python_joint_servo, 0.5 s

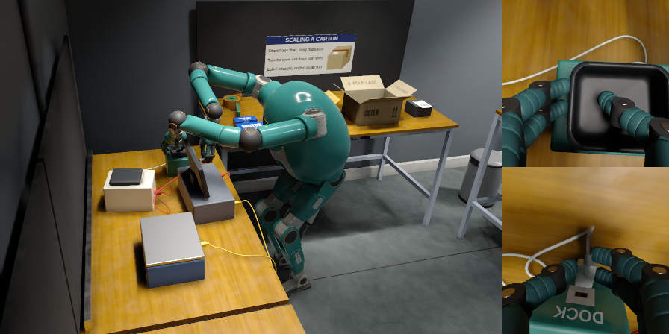R joints 132 46 -95 109 94 -77 -1, 472 -30 51, 16 -7 -98, -1 100 -8, 11, tips 0 -15 144, 12 12 146, -12 14 146. L joints 115 38 -68 63 -67 74 -143, 607 -56 108, -8 -54 -84, -98 18 -3, 25, tips 0 20 145, 12 -21 147, -12 -22 147. Torso joints 364. Base. Camera 1166 1713 1050, -41 -77 -48, -89 45 4
right.servo_j([2.302, 0.800, -1.654, 1.904, 1.642, -1.343, -0.010])
right.gripper.move(0.011)
right.move_thumb(0.000, -0.015, 0.144)
right.move_index(0.012, 0.012, 0.146)
right.move_middle(-0.012, 0.014, 0.146)
left.servo_j([2.000, 0.665, -1.183, 1.103, -1.171, 1.296, -2.496])
left.gripper.move(0.025)
left.move_thumb(0.000, 0.020, 0.145)
left.move_index(0.012, -0.021, 0.147)
left.move_middle(-0.012, -0.022, 0.147)
torso.move(0.364)
base.move(0.000, 0.000, 0.000)

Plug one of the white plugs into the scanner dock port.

right.servo_j([2.301, 0.796, -1.659, 1.876, 1.626, -1.347, -0.030])
right.gripper.move(0.000)
right.move_thumb(0.000, -0.005, 0.141)
right.move_index(0.012, 0.005, 0.143)
right.move_middle(-0.012, 0.005, 0.143)
left.servo_j([1.993, 0.658, -1.188, 1.097, -1.166, 1.307, -2.496])
left.gripper.move(0.009)
left.move_index(0.012, -0.015, 0.145)
left.move_middle(-0.012, -0.010, 0.145)
